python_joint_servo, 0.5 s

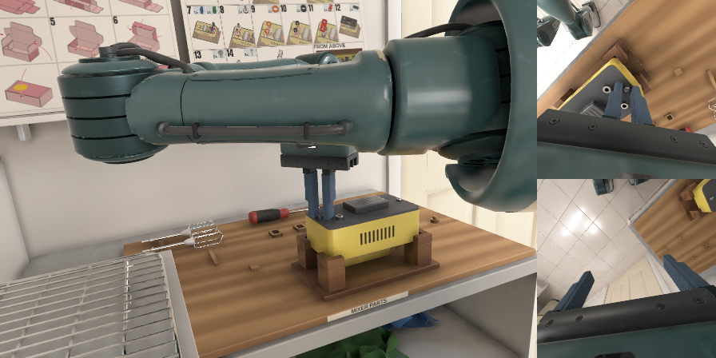R joints 133 15 -101 81 -50 98 -115, 415 -27 1236, 0 0 -100, 0 100 0, 110. L joints 68 97 -62 133 -84 93 -166, 287 376 1013, 0 1 -100, 40 92 1, 14. Torso joints 414. Base. Camera -270 352 1213, 95 18 -25, 16 -98 -9
right.servo_j([2.313, 0.257, -1.759, 1.415, -0.867, 1.702, -2.006])
right.gripper.move(0.110)
left.servo_j([1.189, 1.685, -1.082, 2.320, -1.471, 1.628, -2.902])
left.gripper.move(0.014)
torso.move(0.414)
base.move(0.000, 0.000, 0.000)

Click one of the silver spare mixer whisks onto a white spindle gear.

right.servo_j([2.313, 0.256, -1.760, 1.414, -0.867, 1.702, -2.006])
left.servo_j([1.208, 1.668, -1.034, 2.267, -1.423, 1.703, -2.778])
